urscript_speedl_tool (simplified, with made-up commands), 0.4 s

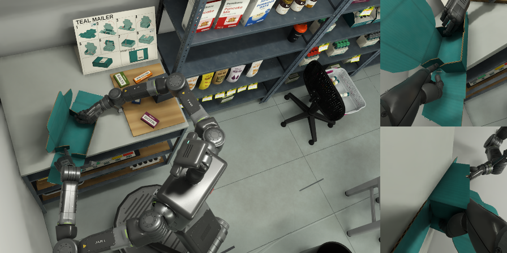R -175 1725 821, -87 46 16, -18 1 -98, 0, tips 14 39 123, 24 53 125, 8 51 125, -10 43 56, -22 42 51. L -178 1738 550, 4 100 -8, 46 -9 -88, 0, tips 26 -83 87, 30 -142 99, 5 -40 64, -10 -38 59, -21 -38 55. Base. Camera 2620, 20 88 42, 98 -22 0

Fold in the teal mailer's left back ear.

right: speedl(in_tool([0.001, -0.004, 0.001, 0.00, 0.00, 0.00]), a=5)
right: rq_move(254)
right: set_thumb([0.000, 0.000, 0.000])
right: set_index([0.000, 0.000, 0.000])
right: set_middle([0.000, 0.000, 0.000])
right: set_ring([0.000, 0.000, 0.000])
right: set_little([0.000, 0.000, 0.000])
left: speedl(in_tool([0.002, -0.007, -0.006, 0.00, 0.01, -0.09]), a=5)
left: rq_move(255)
left: set_thumb([0.000, 0.000, 0.000])
left: set_index([-0.027, -0.008, -0.009])
left: set_middle([0.000, 0.000, 0.000])
left: set_ring([0.000, 0.000, 0.000])
left: set_little([0.000, 0.000, 0.000])
set_base([0.000, 0.000, 0.000])
